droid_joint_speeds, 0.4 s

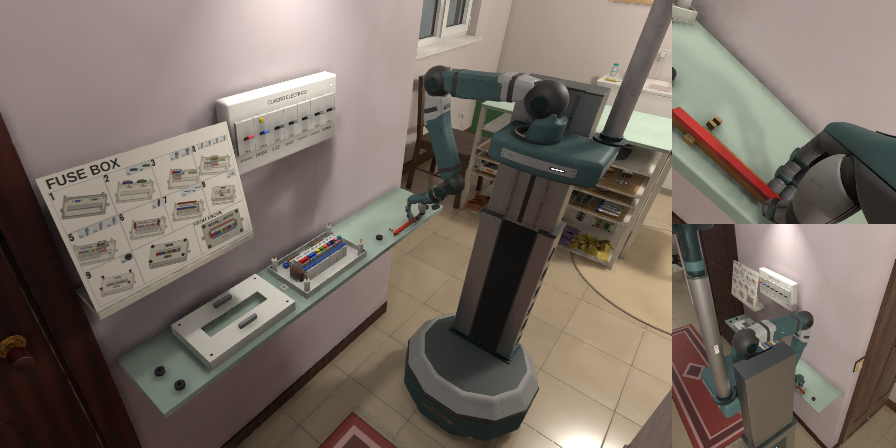R joints 91 86 120 -69 0, 72 -351 24, 0 -9 -100, -1 -100 9, 5, tips 15 36 124, 21 55 125, 4 56 125. Torso joints 888. Base. Camera 1352 326 936, -64 -53 -56, -65 76 3

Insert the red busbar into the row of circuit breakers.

[0.00, -0.24, 0.22, 0.02, 0.00, 1.00, 0.000, 0.000, 0.000, 0.000, 0.000, 0.000, 0.000, 0.000, 0.000, 0.000, 0.000, 0.000, 0.000]
